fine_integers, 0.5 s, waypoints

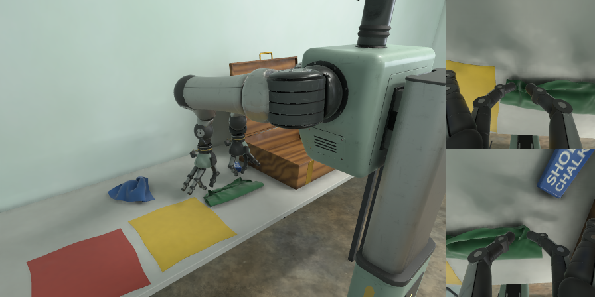R 576 -98 49, -10 0 -100, 1 -100 0, 19, tips 0 -19 145, 23 103 129, 0 18 146, -23 102 130. L 574 80 46, -11 0 -99, -1 -100 0, 16, tips 0 18 145, 23 -102 129, 0 -16 147, -23 -102 129. Base. Camera -280 719 684, 70 -59 -41, -64 -77 2
57568,-9754,4907,31364,107,-1550,1907,0,-1895,14474,2303,10319,12858,0,1782,14629,-2303,10169,13008,57420,7991,4607,-31329,77,1792,1646,0,1789,14469,2303,-10219,12945,0,-1627,14651,-2303,-10222,12919,0,0,0

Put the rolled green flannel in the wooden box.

57998,-9528,10618,31468,120,-27,3984,0,-2934,14475,2303,10312,12866,0,2824,14629,-2303,10294,12921,57699,8298,10226,-31419,109,228,3862,0,2870,14470,2303,-10189,12966,0,-2695,14651,-2303,-10254,12891,-3,22,-3
